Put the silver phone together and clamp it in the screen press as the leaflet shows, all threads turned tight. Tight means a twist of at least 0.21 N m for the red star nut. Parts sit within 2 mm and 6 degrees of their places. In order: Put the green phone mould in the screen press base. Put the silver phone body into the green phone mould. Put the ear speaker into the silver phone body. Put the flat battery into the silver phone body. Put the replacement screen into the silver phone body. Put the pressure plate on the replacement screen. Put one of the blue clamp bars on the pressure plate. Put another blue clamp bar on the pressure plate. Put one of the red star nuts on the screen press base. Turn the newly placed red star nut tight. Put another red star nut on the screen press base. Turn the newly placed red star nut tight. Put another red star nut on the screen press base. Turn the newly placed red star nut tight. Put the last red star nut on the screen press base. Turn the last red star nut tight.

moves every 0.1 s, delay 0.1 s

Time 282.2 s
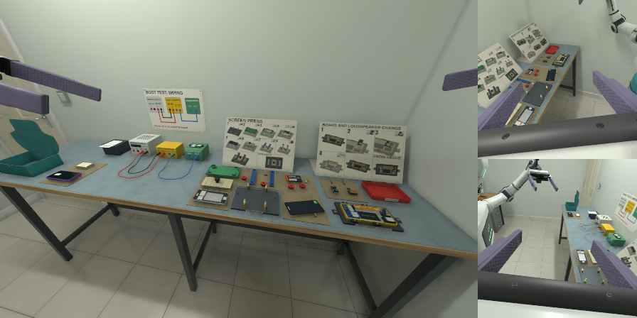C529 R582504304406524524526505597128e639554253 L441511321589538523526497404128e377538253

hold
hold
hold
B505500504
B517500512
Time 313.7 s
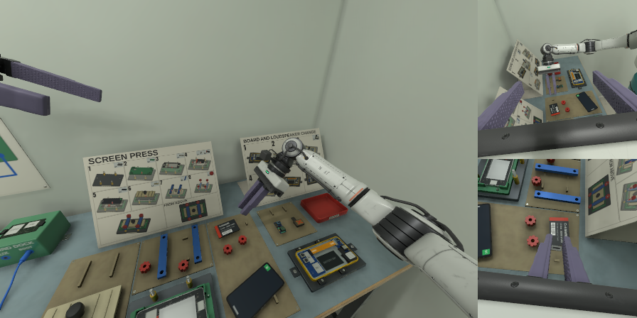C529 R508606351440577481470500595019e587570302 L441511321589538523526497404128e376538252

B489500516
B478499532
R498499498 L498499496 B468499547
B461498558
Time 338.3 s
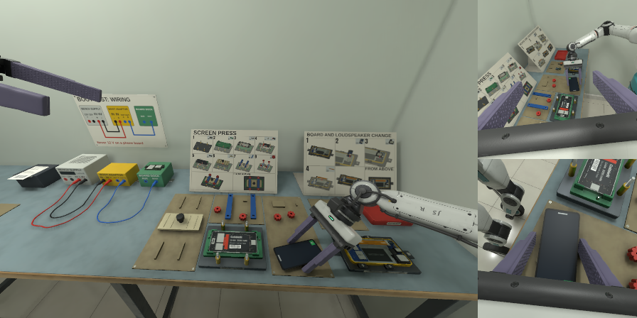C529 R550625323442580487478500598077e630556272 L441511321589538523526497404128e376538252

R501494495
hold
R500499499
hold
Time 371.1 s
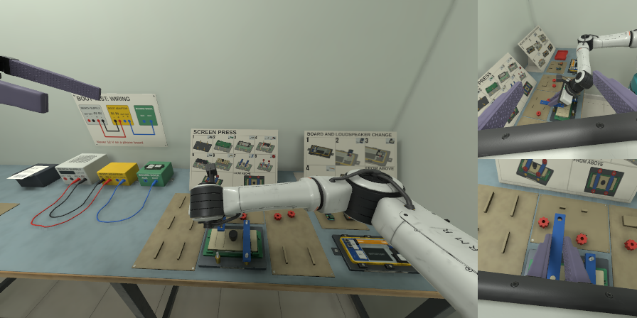C529 R492605349503575566600500495021e566552309 L441510321589538523526497404128e377538253

R496509465e489495500
R497510478e491495500
R499509490e497500500
R499505496
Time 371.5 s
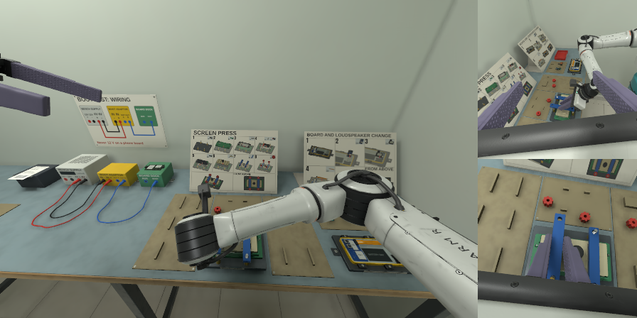C529 R491609337503575566600500495021e562552309 L441511321589538523526497404128e377538252

hold
R500500500
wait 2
R500501500
R500503500
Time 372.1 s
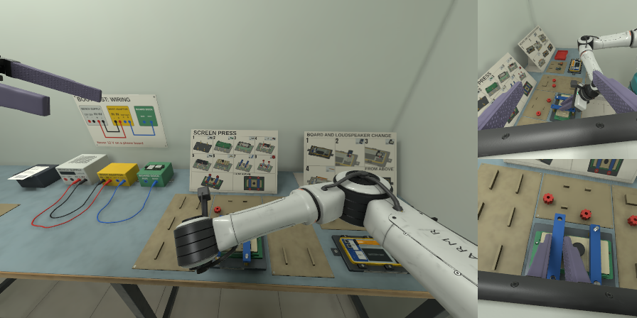C529 R491610336503576565600500495021e561553309 L441511321589538523526497404128e376538252

R500504501
R500504501
R500506500
R500508499
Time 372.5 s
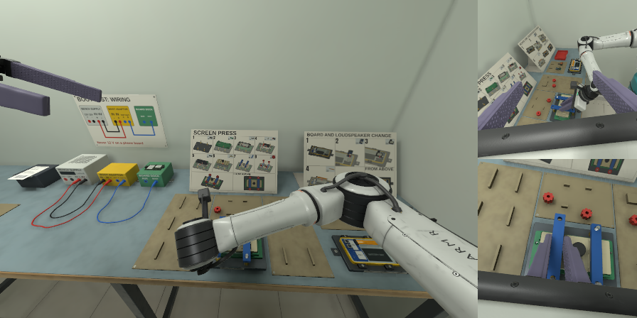C529 R491612336503576565600500495021e561553309 L441511321589538523526497404128e376538252

R500508499
R500508500
R500506500
R500503500
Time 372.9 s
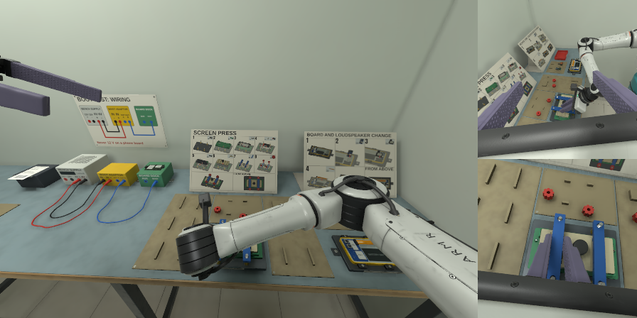C529 R491616336503576565600500495021e561555309 L441511321589538523526497404128e376538252

R500501500
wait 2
R500501500500500500510
R500501500500500500508
hold
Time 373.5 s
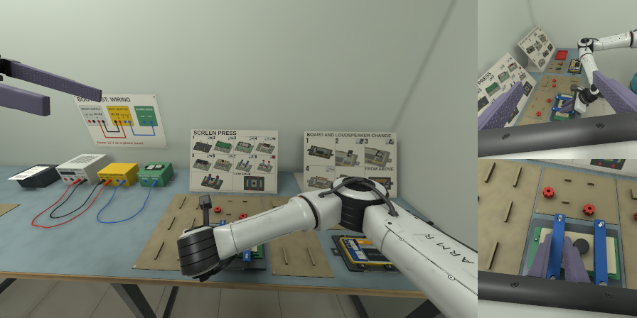C529 R491616336503576565600500495021e561556309 L441511321589538523526497404128e376538252

hold
hold
hold
hold
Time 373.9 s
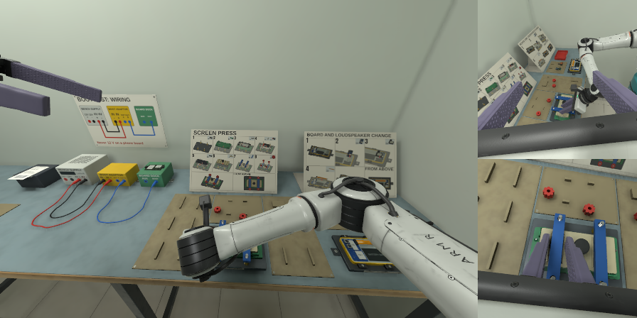C529 R491616336503576565600500495029e561556309 L441511321589538523526497404128e376538252

hold
R500488500
R501476501
R507474504498496500500
R515479506495492500514
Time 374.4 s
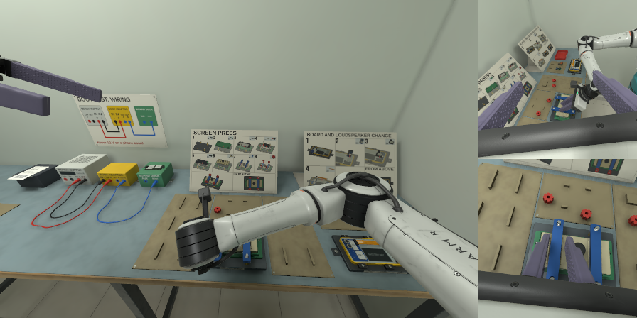C529 R491610336502576565600500496029e562553309 L441511321589538523526497404128e377538252

R522488510492489500500
R527497512491486499500
R529502512491485499500
R529503512491485498500
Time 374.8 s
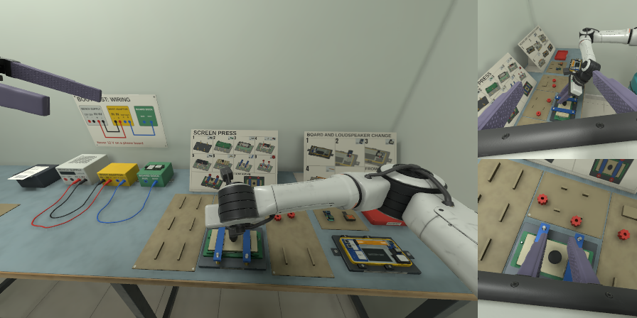C529 R502606341492583555599500515043e579549308 L441511321589538523526497404128e376538252

R529504512491485497500
R530504513491485497500
R531505513491485497500
R531505512491485496500
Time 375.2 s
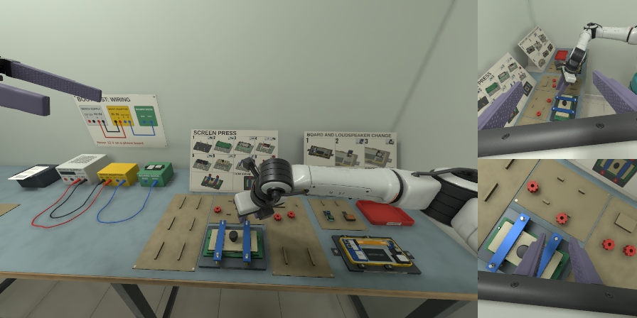C529 R515607346484590540593500537043e597547303 L441511321589538523526497404128e376538252

R531505512492484495500
R531505512492484495500
R531506512492485495500
R532507512493485494500
